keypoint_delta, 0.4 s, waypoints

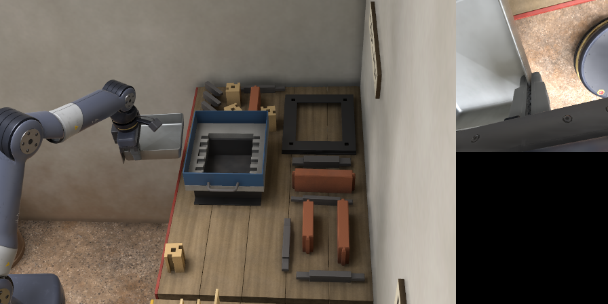R -354 1303 1355, 4 100 8, -2 8 -100, 3. Base. Camera 1465, -6 69 72, 100 8 0

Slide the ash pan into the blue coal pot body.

R500626500500500496500500505
